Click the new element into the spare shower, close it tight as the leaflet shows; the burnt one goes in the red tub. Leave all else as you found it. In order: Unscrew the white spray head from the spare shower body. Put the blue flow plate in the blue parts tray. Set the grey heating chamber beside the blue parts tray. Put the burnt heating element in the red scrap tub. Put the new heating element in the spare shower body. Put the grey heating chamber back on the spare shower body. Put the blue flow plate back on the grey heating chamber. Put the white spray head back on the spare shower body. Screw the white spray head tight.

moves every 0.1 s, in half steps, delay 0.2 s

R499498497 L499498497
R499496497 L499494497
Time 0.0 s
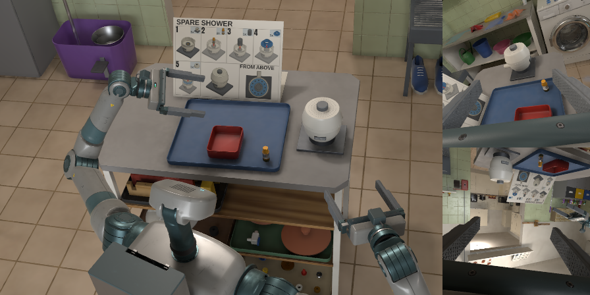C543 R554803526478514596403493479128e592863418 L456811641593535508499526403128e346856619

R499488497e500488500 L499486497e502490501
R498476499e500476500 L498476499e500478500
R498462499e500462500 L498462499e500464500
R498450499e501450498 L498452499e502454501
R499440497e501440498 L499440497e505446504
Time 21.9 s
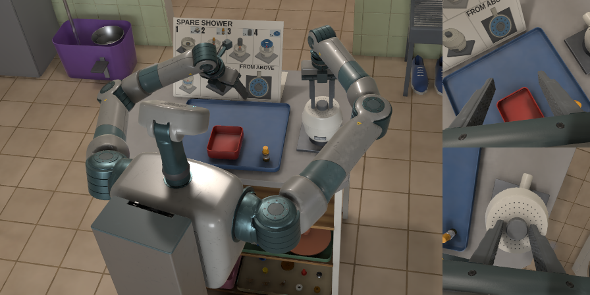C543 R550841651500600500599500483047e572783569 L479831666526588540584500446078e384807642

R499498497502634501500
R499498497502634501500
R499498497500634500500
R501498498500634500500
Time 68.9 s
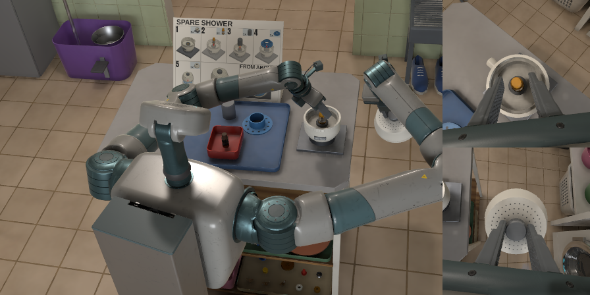C543 R600821612529588538592485464037e609780508 L551848651541586530559500419045e440808632

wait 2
L496474498500496500527
L490448503500492500500
L465430516500486500500
L433436531500482500500
L404460549501482498500
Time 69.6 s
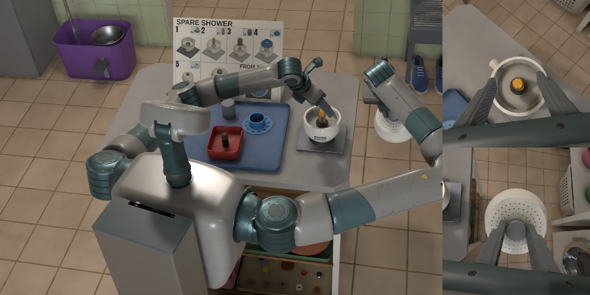C543 R600821612529588538592485464037e609780508 L551843652540586531561500421072e441806633

L388488556501482498500
L380508561500482500500
L378514560500484500500
L378512560500484500500
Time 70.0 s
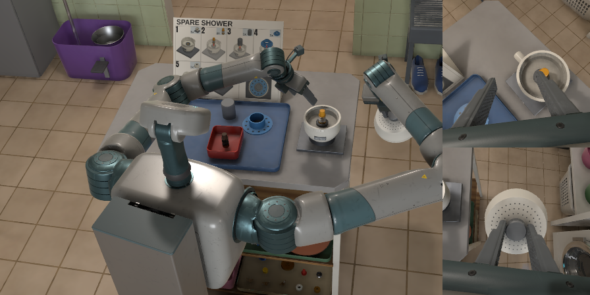C543 R600821612529588538592485464037e609780508 L534837660537586536569500428072e430803638

L379512558502484501500
L378512560502484501500
L378514560500484500500
L377514562500482500500
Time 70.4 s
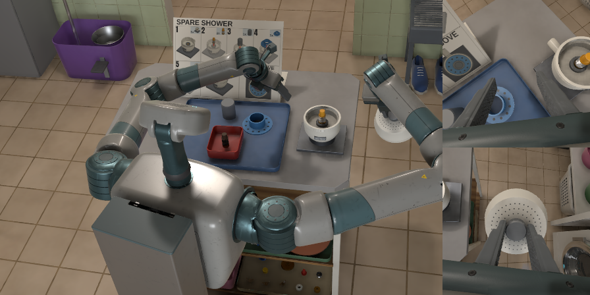C543 R600821612529588538592485464037e609780508 L513839671534585540576500435072e411806642

L378516560500482500500
L378516560500482500500
L381522559500482500500
L389538554502482501500
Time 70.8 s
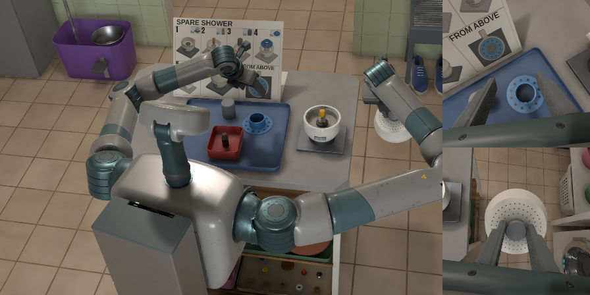C543 R600821612529588538592485464037e609780508 L492842682530585543583500444072e393808642

L403554547503482499500
L432560533503484499500
L460556518500488500500
L484536507
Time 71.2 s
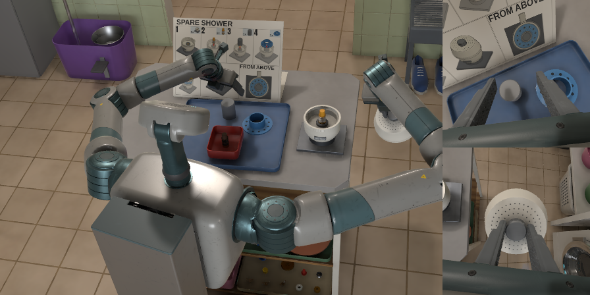C543 R600821612529588538592485464037e609780508 L473850692525585547588500453072e378811640

hold
L499504497
hold
hold
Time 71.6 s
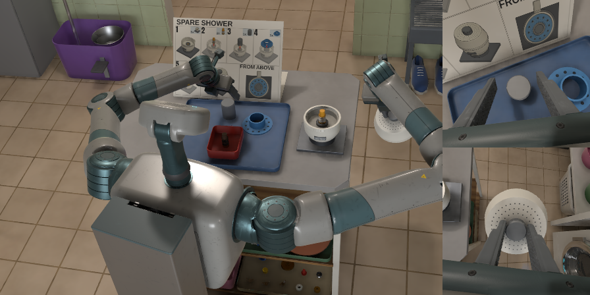C543 R600821612529588538592485464037e609780508 L470856693523585548590500457072e374815638

hold
hold
hold
L501498498
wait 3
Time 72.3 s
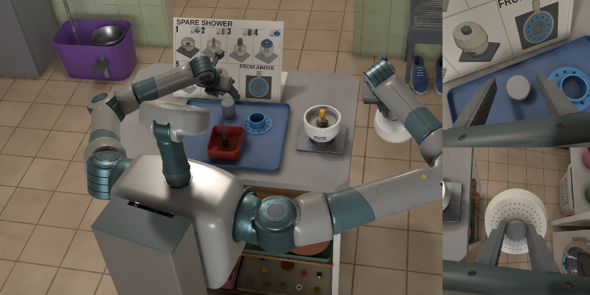C543 R600821612529588538592485464037e609780508 L471856693523585548590500457072e374815638

L496514498
L496530498
L496548498
L498554499
L499552497
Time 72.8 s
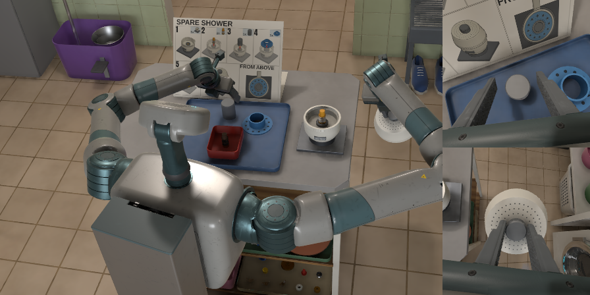C543 R600821612529588538592485464037e609780508 L471858693523585548590500457072e374817638

L499540497
L498524499
hold
L498500499
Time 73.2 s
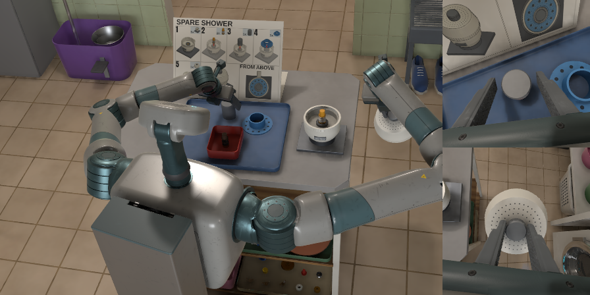C543 R600821612529588538592485464037e609780508 L471868693523585547590500457072e374821637

hold
hold
L498498499500498500460
L498498499500498500460
L499498497500500500460
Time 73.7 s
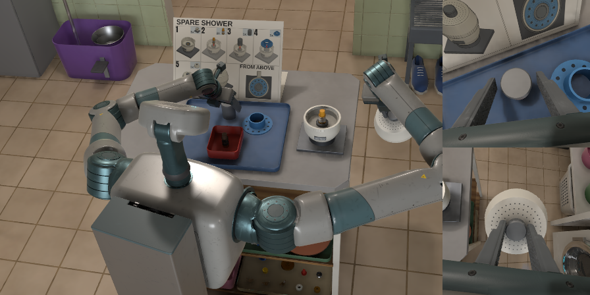C543 R600821612529588538592485464037e609780508 L471869693523585548590500457071e374822636

L499498497501500498490
L499498497501500498490
L498498499500500500490
hold
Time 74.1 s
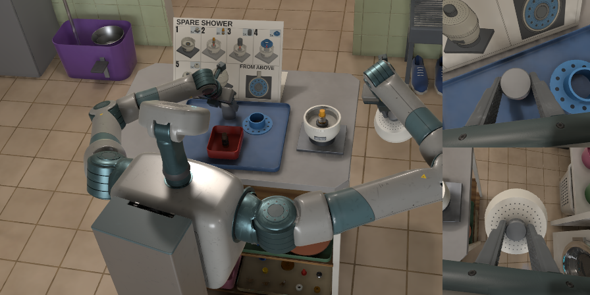C543 R600821612529588538592485464037e609780508 L471869693523585548590500457049e374822636

hold
hold
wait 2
L499472497501502498500
L499444497501506498500
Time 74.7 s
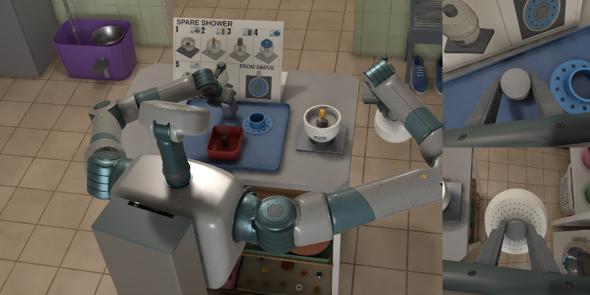C543 R600821612529588538592485464037e609780508 L471869693523585548590500457049e374822636

L501408498500510500500
L504388495500514500500
L521378487500516500500
L540382477500518500500
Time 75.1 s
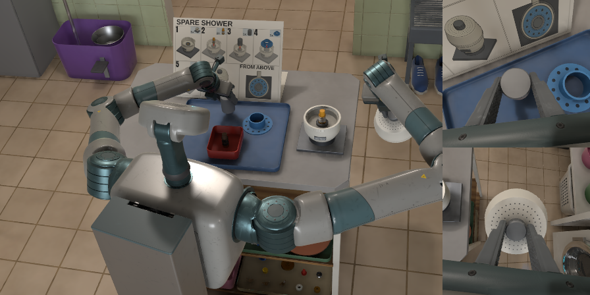C543 R600821612529588538592485464037e609780508 L471859693525585547589500453049e373818637

L572406462500520500500e558450522
L594436450500520500500
L611462442500518500500
L616476439500516500500
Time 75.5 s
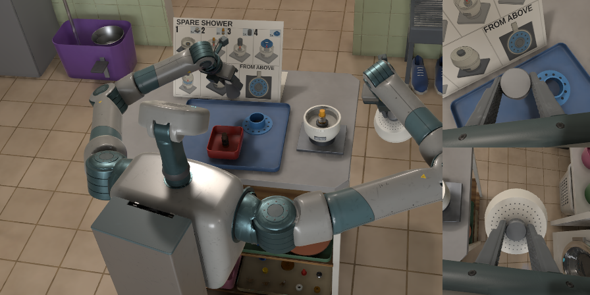C543 R600821612529588538592485464037e609780508 L479840689530585544583500444049e378808641

L618482438500516500500
L618484438500516500500
L619484437501516498500
L619484437503516499500
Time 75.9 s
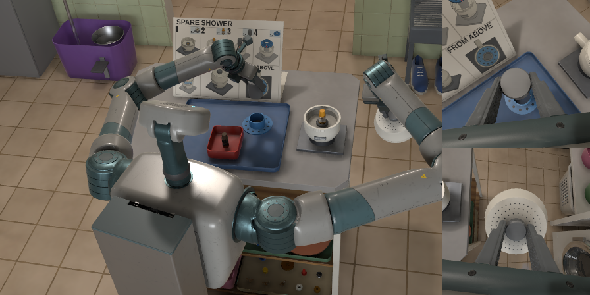C543 R600821612529588538592485464037e609780508 L500836678534585540576500436049e394805643

L619484437501516498500
L618484438501516498500
L618484438501516498500
L616484438501516498500
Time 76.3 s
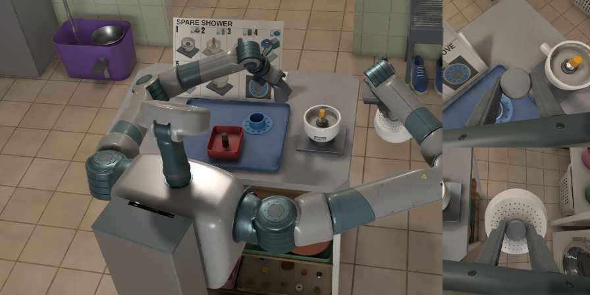C543 R600821612529588538592485464037e609780508 L522833668538585537570500428049e413803642

L614488439501516498500
L608492443501514498500
L581510455501510498500
L549524470501506498500
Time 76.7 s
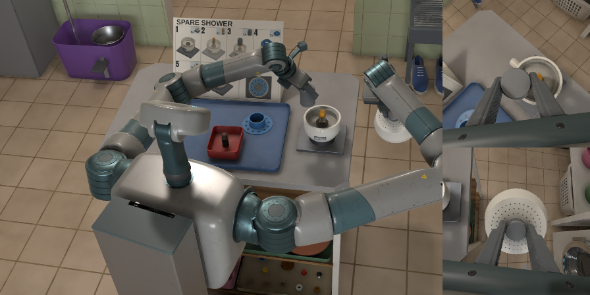C543 R600821612529588538592485464037e609780508 L543832657542585533563500422049e432800637

L521524487501504498500
L504512495
hold
hold
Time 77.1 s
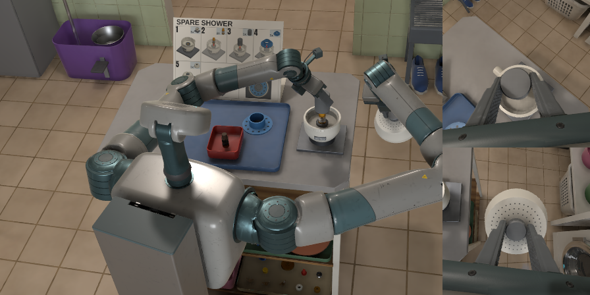C543 R600821612529588538592485464037e609780508 L552835652543584532559500420049e441801633

hold
L498514499
L498532499
L496546500
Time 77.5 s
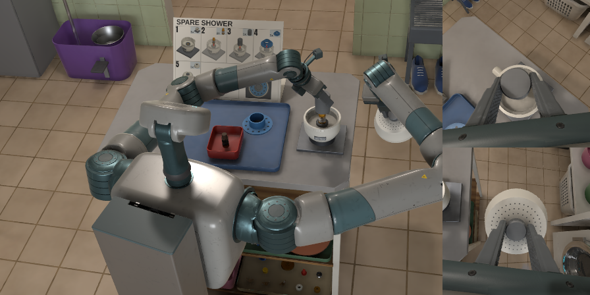C543 R600821612529588538592485464037e609780508 L552835652543584532559500419049e441801633

L496550500
L496546498
L496542498
L496534498
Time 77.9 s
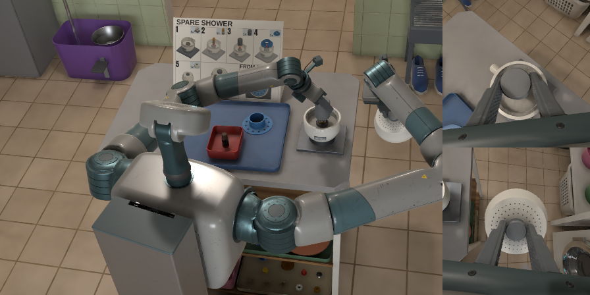C543 R600821612529588538592485464037e609780508 L552844652543584532559500419049e440806633

L496524498
L498518499
L498514499
L498512499500500500500
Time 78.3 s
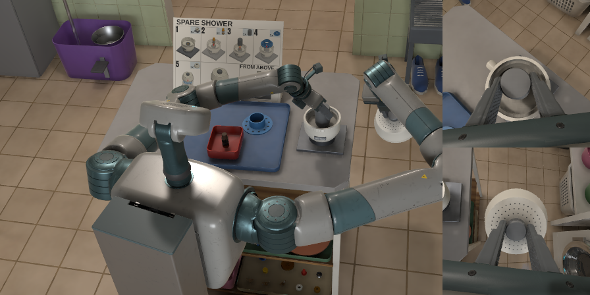C543 R600821612529588538592485464037e609780508 L552849652543584532559500419049e440810632

hold
L498500499
hold
L498500499500500500500
L498500499500500500523
hold
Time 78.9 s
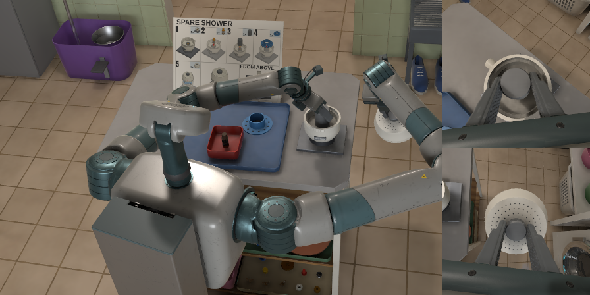C543 R600821612529588538592485464037e609780508 L552851652543585532559500419049e440811632

hold
hold
hold
hold
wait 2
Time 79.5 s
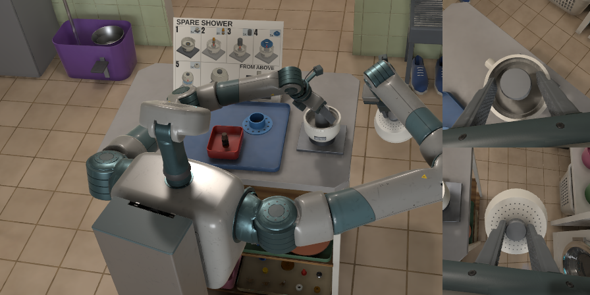C543 R600821612529588538592485464037e609780508 L553852652543585532559500419072e440811632

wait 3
L496498500
hold
hold
L496496498
hold
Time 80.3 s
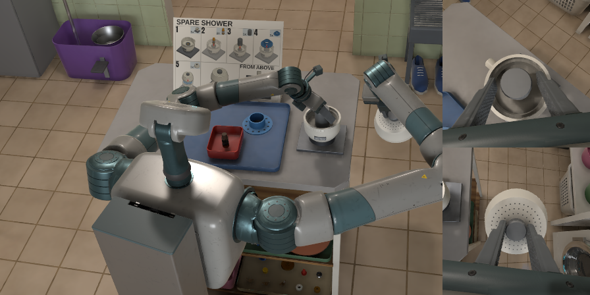C543 R600821612529588538592485464037e609780508 L552852652543585532559500419072e440811632

hold
L496472498500498500506
L493446501500494500500
L477418508500490500500
L451412519500486500500
L419438534500484500500
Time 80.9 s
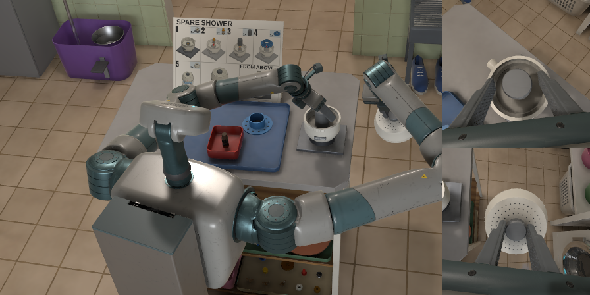C543 R600821612529588538592485464037e609780508 L552848652542585532560500420078e440808632

L393476545500486500500
L377506551500486500500
L372518553500486500500
L372520553500486500500
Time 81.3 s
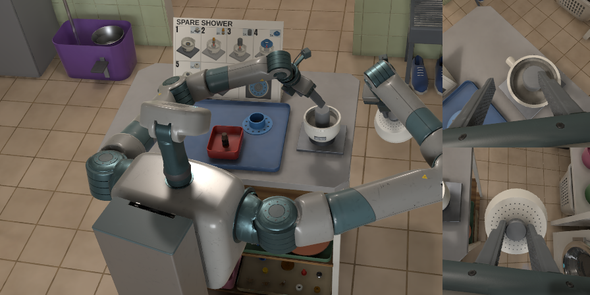C543 R600821612529588538592485464037e609780508 L540837657540585536567500426078e432803637

L373522551499486502500
L375530550499486502500
L378540549500486500500
L394562543500486500500
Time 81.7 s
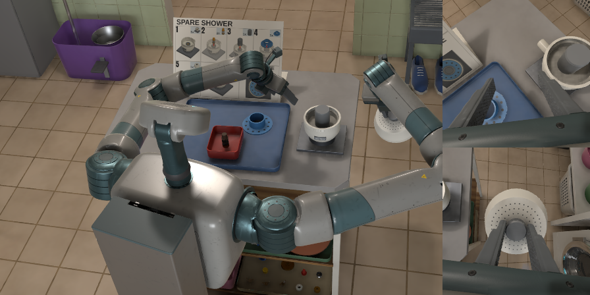C543 R600821612529588538592485464037e609780508 L518840667537584539573500432078e412807641

L414578536500484500500
L443580522499488502500
L470568509500490500500
L488542504
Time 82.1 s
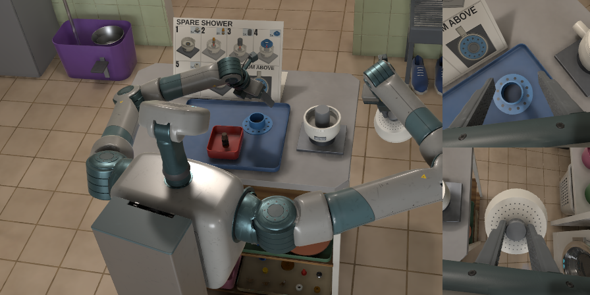C543 R600821612529588538592485464037e609780508 L499850675533584542579500438078e394813641

hold
hold
hold
L499498497
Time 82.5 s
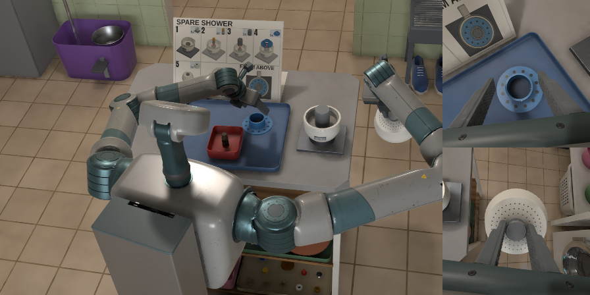C543 R600821612529588538592485464037e609780508 L496860677531584544581500442078e391819640

hold
hold
hold
L499498497
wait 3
L498516499
L498534499
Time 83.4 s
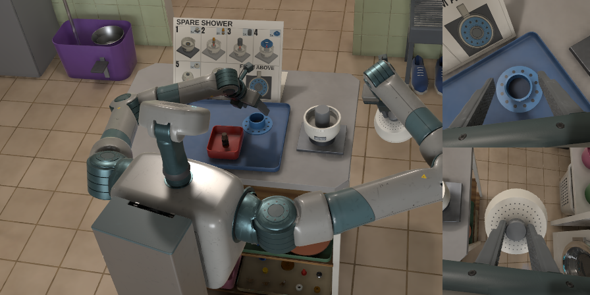C543 R600821612529588538592485464037e609780508 L496860677531584544581500442078e391819639

L498552499
L497556501500500500500
L498554499
L498544499
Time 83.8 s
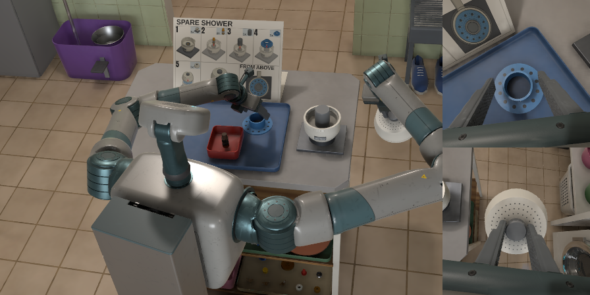C543 R600821612529588538592485464037e609780508 L496866677531585544581500442078e391821639

L499528497
hold
hold
hold
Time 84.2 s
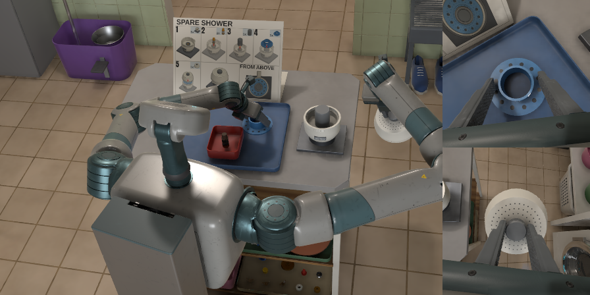C543 R600821612529588538592485464037e609780508 L496874677531585543581500442078e391826637

hold
hold
L496498500
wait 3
L496498498500500500460
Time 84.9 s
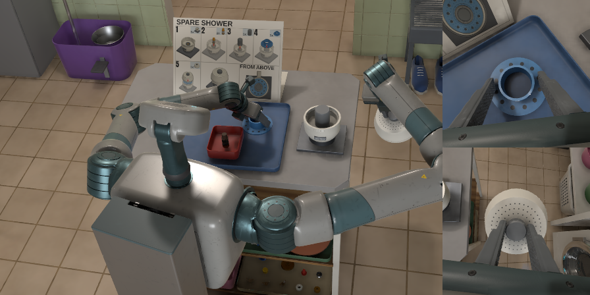C543 R600821612529588538592485464037e609780508 L496874677531585543581500442078e391826637

L498498499500500500460
L498498499500500500460
L498498499500500500490
L498498499500500500490
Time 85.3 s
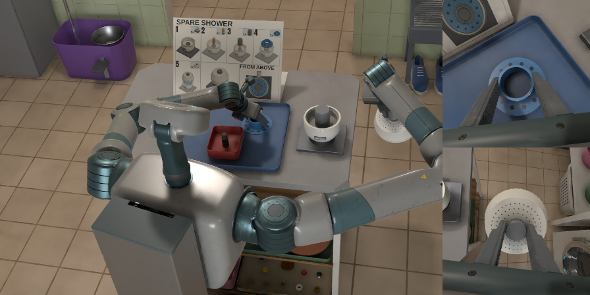C543 R600821612529588538592485464037e609780508 L496874677531585543581500442058e391826637

L498498499500500500490
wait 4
L498472499500502500500
L498444499500504500500
L498408499500508500500
L500388496500512500500
L509372493500514500500
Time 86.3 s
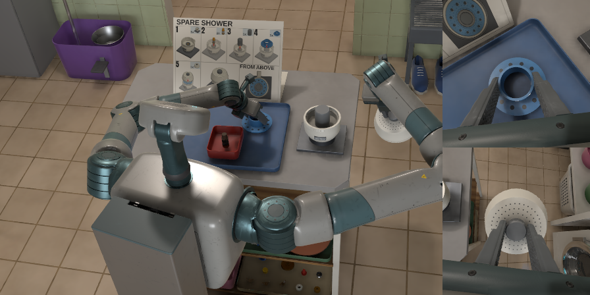C543 R600821612529588538592485464037e609780508 L496870677531585543581500441058e391824638

L523374486500514500500
L552390474500514500500e551436517
L578412463500516500500
L600438452500516500500
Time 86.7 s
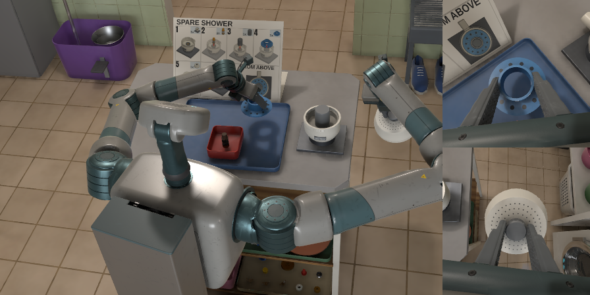C543 R600821612529588538592485464037e609780508 L498850676535585541576500435058e392813641

L613460447500514500500
L618472445500512500500
L621476444501512498500
L619476443501514498500
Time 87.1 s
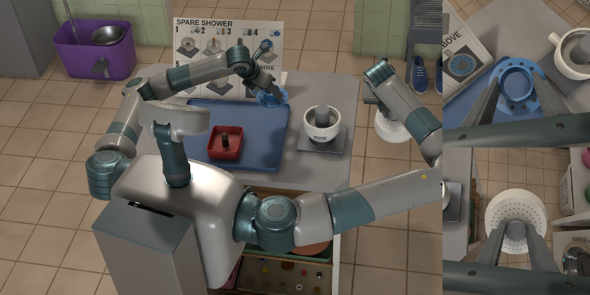C543 R600821612529588538592485464037e609780508 L514838669538585537570500428058e407805642

L619478443501514498500
L615484446501512498500
L606496448501512498500
L576516462
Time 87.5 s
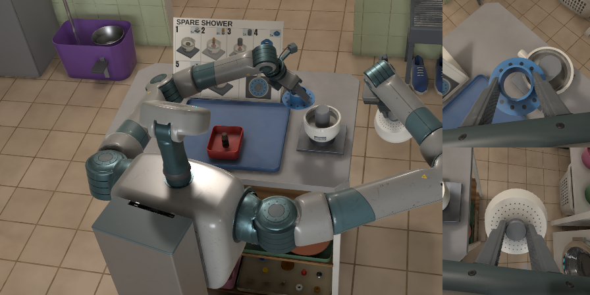C543 R600821612529588538592485464037e609780508 L536834659540585534564500423058e427802639

L544532477
L515528491501502498500
L501514498
hold
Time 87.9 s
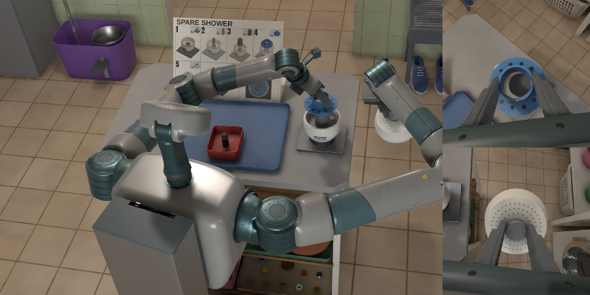C543 R600821612529588538592485464037e609780508 L551836652542585532560500420058e440801634

hold
hold
L499512497
L498524499
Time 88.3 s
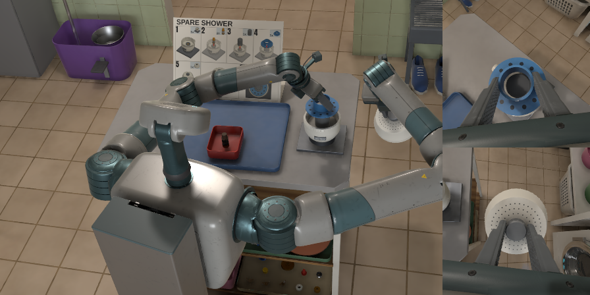C543 R600821612529588538592485464037e609780508 L552838652543585532559500419058e440803633

L496534498
L496534498
L496534498
L498534499
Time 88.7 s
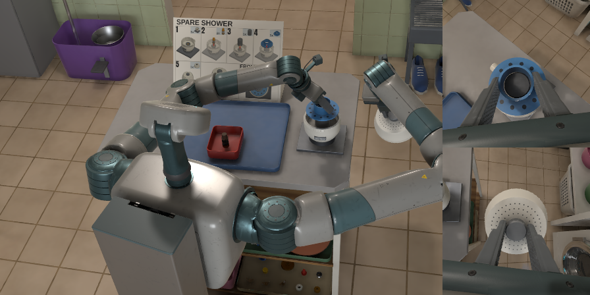C543 R600821612529588538592485464037e609780508 L552842652543585532559500419058e440805633

L496530498
L496522498
L496516498
L498514499
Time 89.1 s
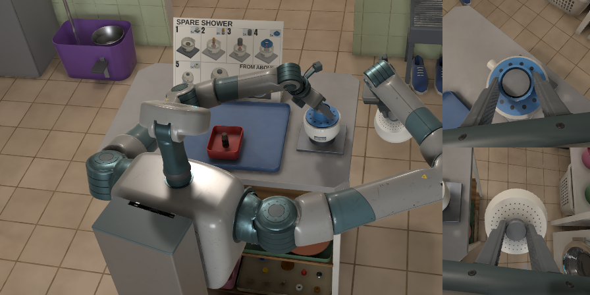C543 R600821612529588538592485464037e609780508 L552848652543585532559500419058e439808633

L498510499
hold
hold
L496500498500500500520
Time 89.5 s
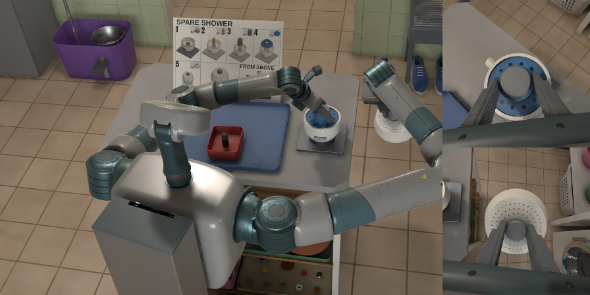C543 R600821612529588538592485464037e609780508 L552851652543585532559500419058e439810632

hold
hold
hold
hold
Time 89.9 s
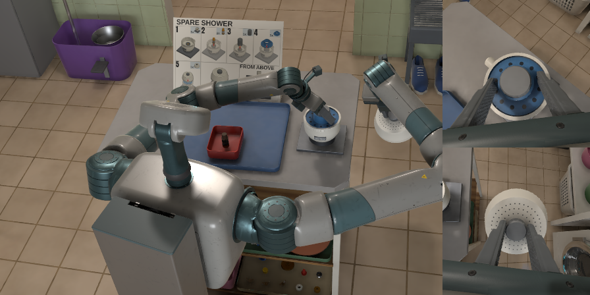C543 R600821612529588538592485464037e609780508 L552852652543585531559500419078e439810632

hold
L496474498500498500500
R493496501 L494450500497494501500
R479496513497496501500 L484420502497490501500
R458496528491492505500 L467410506497486501500
R435496549484486508500 L435422512499484502500
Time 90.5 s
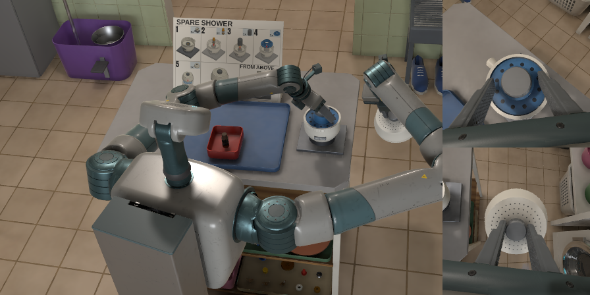C543 R600821612529588538592485464037e609780508 L552848652542585532560500420078e439808633

R412496566478482511500 L404446519499484502500
R402496574477480510500 L382472523497484503500
R397496577476480512500 L375484524497484503500
R397496577476480512500 L373490524497484503500
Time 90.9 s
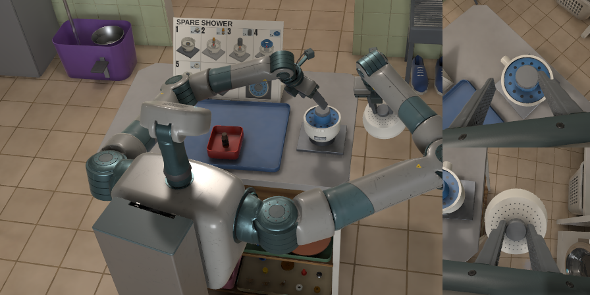C543 R591821619522592532595487472037e605778520 L542835654539585535567500426078e434801636

R398496575476478512500 L374492522498486504500
R397494577476478512500 L373494524497486503500
R397496577476478512500 L372494523497486503500
R400504576476480512500 L372494523497484503500
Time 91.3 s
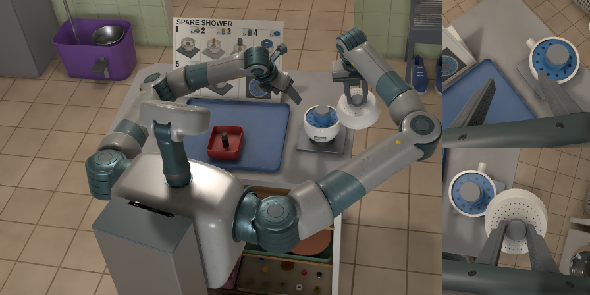C543 R573821633512597519599491486037e594775542 L521833658534586537574500433078e417802641

R406518570478480511500 L372494523497484503500
R430542549484486508500 L378494523497486503500
R458564528 L385494522498486504500
R483568510497496501500 L405494515499490502500
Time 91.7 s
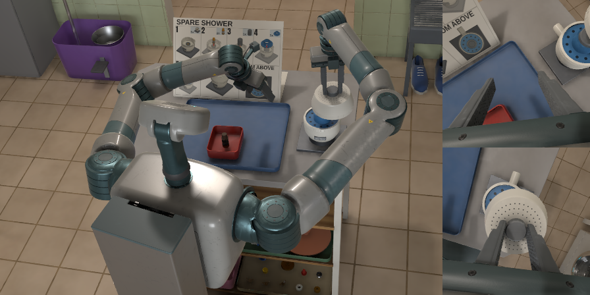C543 R556822647502600505600498500037e577773563 L498832663530587539580499440078e399803643

R497560501 L432494509499492502500
R501536498 L460498503
L482498501
hold
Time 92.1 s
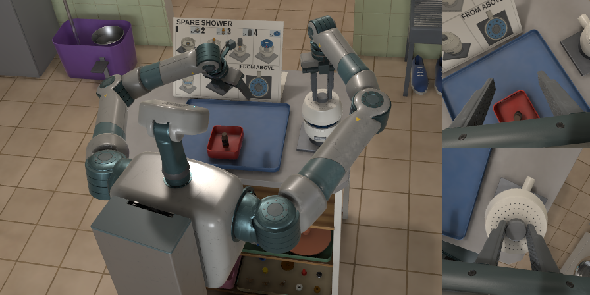C543 R550833651501600500600499504037e572778569 L481831666527588540584499445078e384803643

hold
hold
hold
hold
